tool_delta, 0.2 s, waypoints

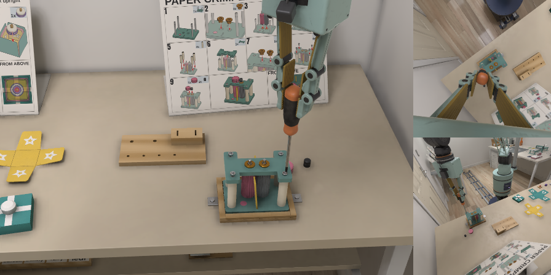R 156 583 823, 0 100 0, -75 0 66, 28. Base. Camera 869, 0 63 77, 100 0 0

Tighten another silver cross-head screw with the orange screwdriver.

R498501500501500490492 B500500500
